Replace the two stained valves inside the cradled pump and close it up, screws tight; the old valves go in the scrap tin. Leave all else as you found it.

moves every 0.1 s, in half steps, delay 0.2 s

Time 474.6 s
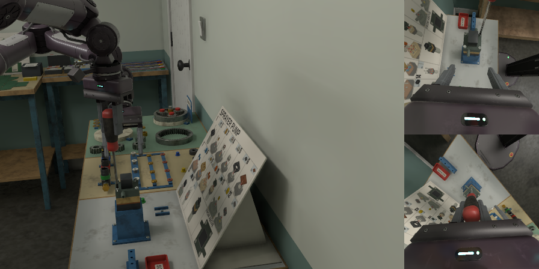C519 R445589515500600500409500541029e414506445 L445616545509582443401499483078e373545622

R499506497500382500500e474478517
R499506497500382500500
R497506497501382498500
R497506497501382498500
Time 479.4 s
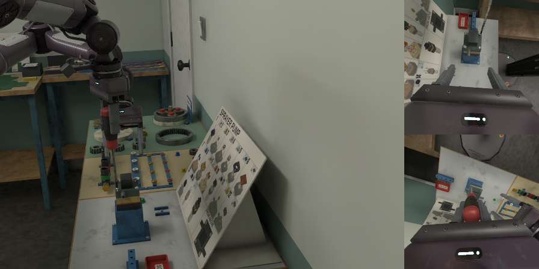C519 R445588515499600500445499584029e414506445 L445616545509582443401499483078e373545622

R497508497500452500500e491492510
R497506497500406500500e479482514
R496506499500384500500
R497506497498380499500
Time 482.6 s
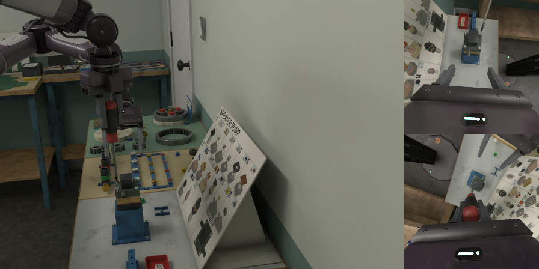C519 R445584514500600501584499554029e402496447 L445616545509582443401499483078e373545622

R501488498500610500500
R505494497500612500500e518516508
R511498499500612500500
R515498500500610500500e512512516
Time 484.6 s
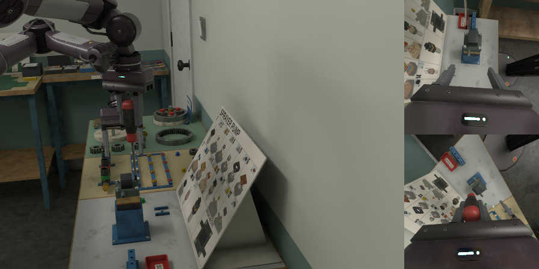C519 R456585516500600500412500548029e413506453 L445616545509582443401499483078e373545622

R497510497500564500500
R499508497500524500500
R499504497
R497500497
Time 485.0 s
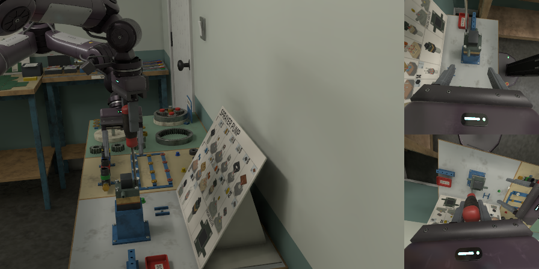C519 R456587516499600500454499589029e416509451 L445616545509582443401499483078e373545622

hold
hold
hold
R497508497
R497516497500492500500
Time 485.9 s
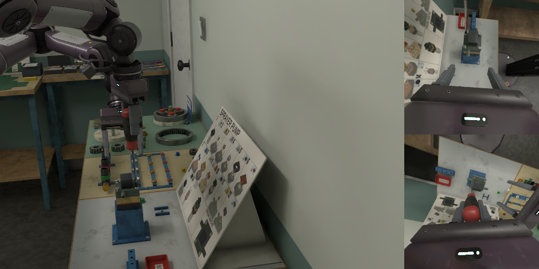C519 R456589516500600501442499582029e416509451 L445616545509582443401499483078e373544622

R497508497498380499500e473480519
R497508497500380500500e476482517
R497508495499380502500e475482519
R497506495500380500500
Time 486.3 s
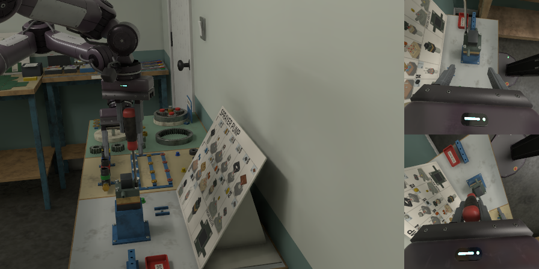C519 R456589517500600500400500509029e410504454 L445616545509582443401499483078e373545622

R497506497498380499500
R497506497498380499500e491498516
R497506497498380499500e499502508
R497506495498380499500e503504505
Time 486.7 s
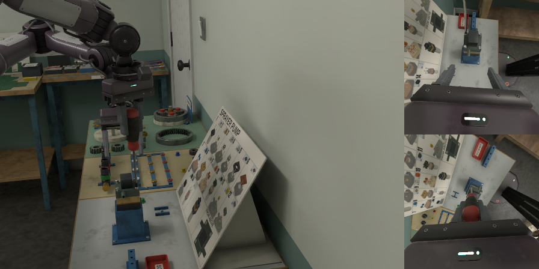C519 R456590516500600500423500436029e404499456 L445616545509582443401499483078e373544622

R497506495500380500500e505506504
R497506495500382500500e505504504
R497506495498382499500e502502507
R499506496498382499500e504504506
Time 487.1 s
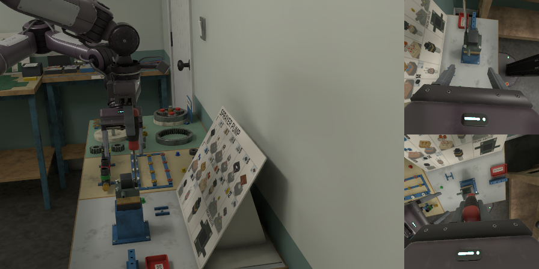C519 R456590517501600500503499400029e404499456 L445616545509582443401499483078e373545622

R499506496498380499500e504506506
R499506496498380499500e502504507
R499506496500382500500e503504505
R497506495500382500500e503502505
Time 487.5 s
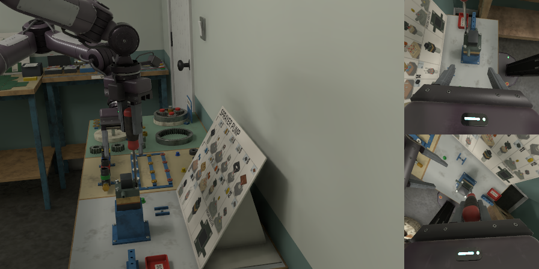C519 R456590517501600500586499449029e403499456 L445616545509582443401499483078e373545622

R497506497498380499500e502502507
R497504497498388499500e504504508
R499498497500430500500
R499492497500484500500e506506502
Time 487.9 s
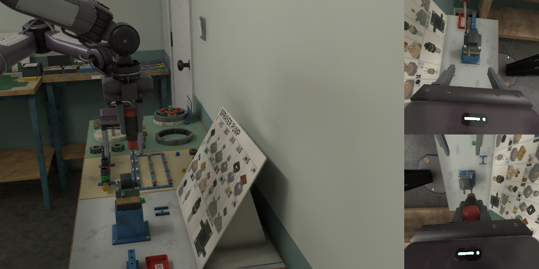C519 R456590517501600501597499524029e403498456 L445616545509582443401499483078e373545622

R497490497500544500500e520514496
R497494497500590500500
R497498497501610498500
R497500497500614500500
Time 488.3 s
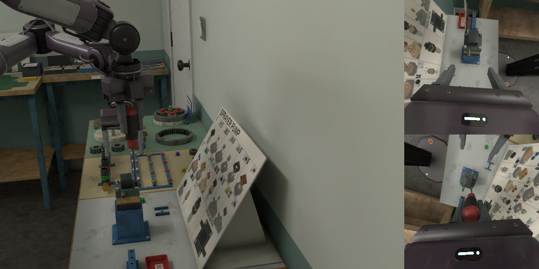C519 R456589517500600500587500549029e405500455 L445616545509582443401499483078e373545622

R499498497500614500500
R499498497500614500500
R497498497500614500500e522520503
R497498497500614500500
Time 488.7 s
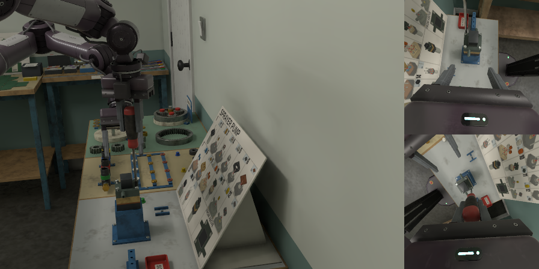C519 R456589516501600500594499466029e411504453 L445616545509582443401499483078e373545622

R497498497501614498500e513514506
R497500497500616500500e501506509
R497498497500614500500e501504509
R497498497500614500500e504504508
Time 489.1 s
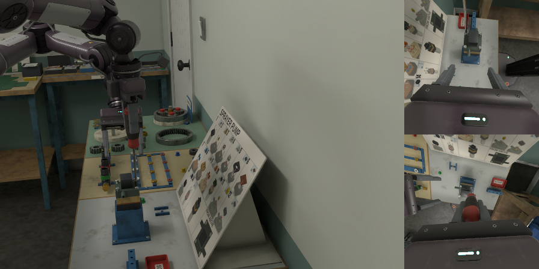C519 R456589516500600500535499406029e415508452 L445616545509582443401499483078e373545622

R497498497500616500500e502502507
R499500497500616500500e501502509
R499498497501614498500e499502508
R497498497500614500500e503506505
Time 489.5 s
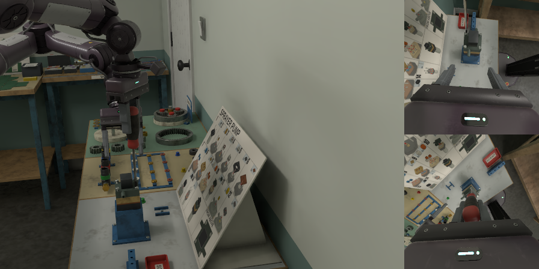C519 R456588516500600499460499408029e415508452 L445616545509582443401499483078e373545622

R497498497500614500500e504506506
R497498497500614500500e502502507
R497500497500616500500e498500506
R497500497500616500500e501502504
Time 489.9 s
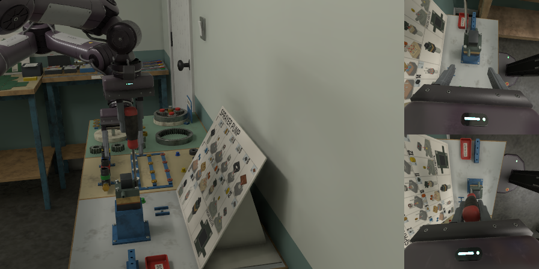C519 R456588516499600499402499482029e415508452 L445616545509582443401499483078e373545622

R496498499500616500500e506506502
R498498499501608498500
R499506497500566500500
R497512497500514500500
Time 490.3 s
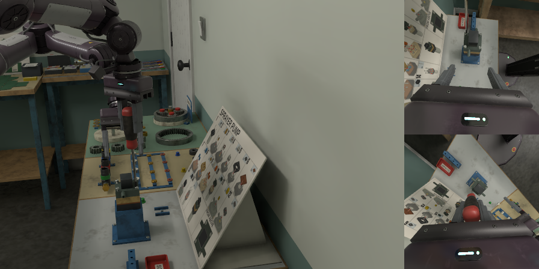C519 R456589517499600500423500564029e415508452 L445616545509582443401499483078e373545622

R497508497500456500500
R497506497500408500500
R497506497500386500500
R497506497500382500500e476480515
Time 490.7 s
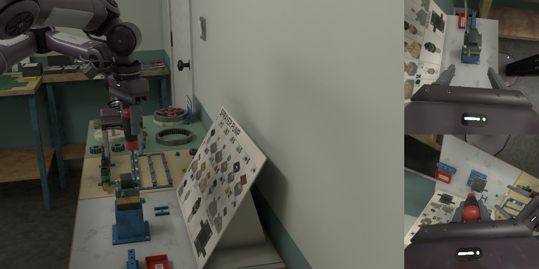C519 R456590517500600500434500575029e417510451 L445616545509582443401499483078e373544622

R497506497500382500500
R497506497500382500500
R497506497498384499500
R497506497498382499500e472480521
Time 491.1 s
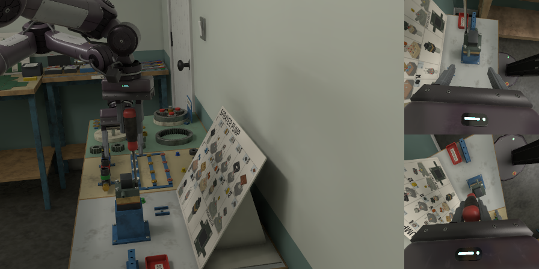C519 R456590516500600500400500499029e412505453 L445616545509582443401499483078e373545622

R497506497499382502500
R497506495500382500500
R497506495500382500500e490494511
R497506495498382499500e502504507
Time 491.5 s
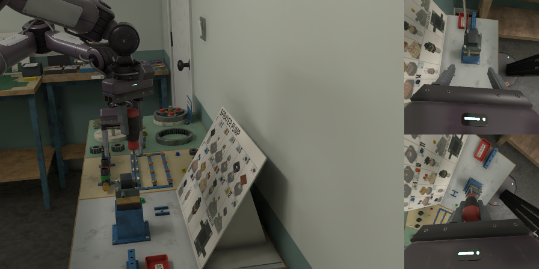C519 R456589517500600500436500423029e406500455 L445616545509582443401499483078e373545622

R497506497498382499500e504506508
R497506495500384500500e504504506
R497506495500382500500e505504504
R497506495500382500500e504504506
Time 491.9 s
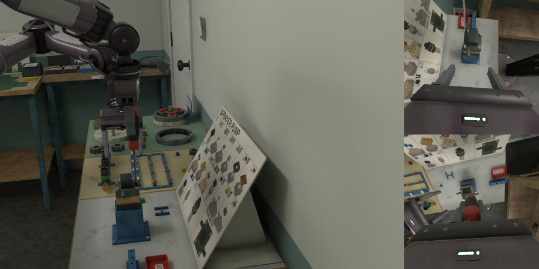C519 R456589517501600500519499402029e404499456 L445616545509582443401499483078e373545622

R497506495498382499500e504504506
R497506497498382499500e504504506
R499506496498382499500e502504507
R499506496500384500500e504504506
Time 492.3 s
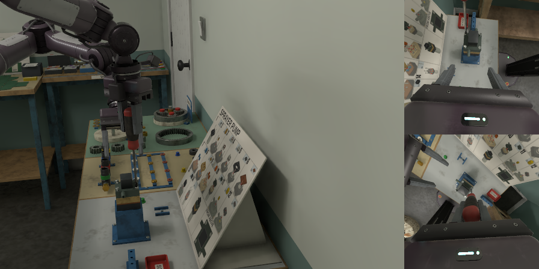C519 R456589517501600500581500442029e404499456 L445616545509582443401499483078e373545622

R499506496500384500500e504504506
R497506495500390500500e504504506
R497506497500430500500
R497506497498474499500
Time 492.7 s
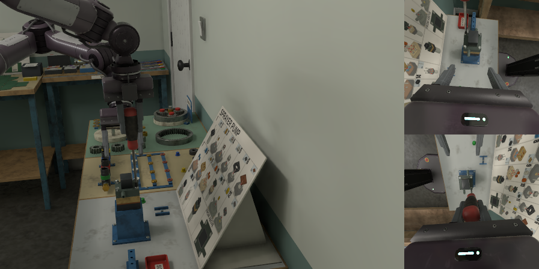C519 R456589517500600501594499535029e404499456 L445616545509582443401499483078e373544622

hold
R497506495500498500500
hold
hold
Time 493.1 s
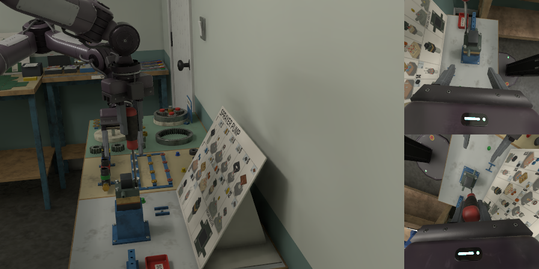C519 R456589517500600500579499561029e403499456 L445616545509582443401499483078e373545622

R499498497
R497492497498506499500
R497492497500548500500
R497494497501592498500
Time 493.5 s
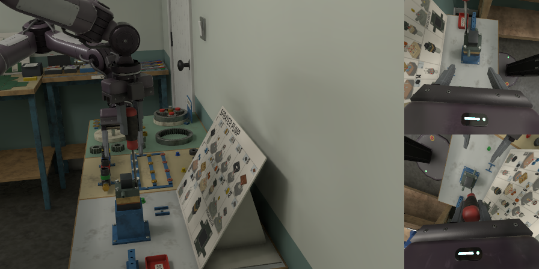C519 R456589517500600501579499562029e403499456 L445616545509582443401499483078e373545622

R499496496500610500500
R499498497500614500500
R497500497500614500500
R497498497500614500500
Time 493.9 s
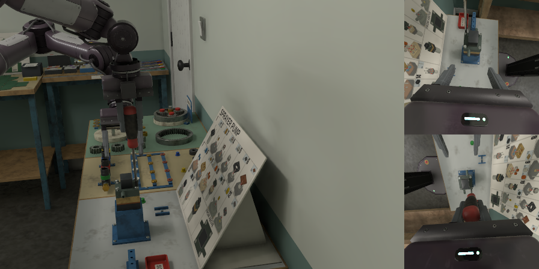C519 R456588517501600500598499520029e407501454 L445616545509582443401499483078e373545622

R497498497500614500500
R497498497501614498500
R497500497500616500500e515518505
R499500497500614500500e505508510
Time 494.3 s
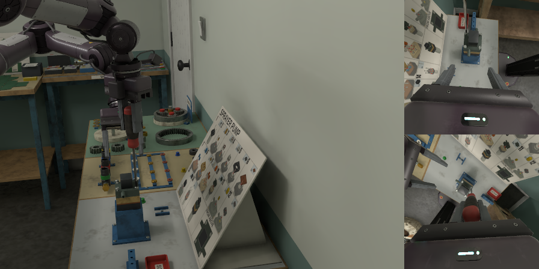C519 R456588516500600500571499430029e413506452 L445616545509582443401499483078e373545622

R498498499498614499500e498502512
R496498499500614500500e499500508
R497498497501614498500e503504505
R497498495501614498500e503504505
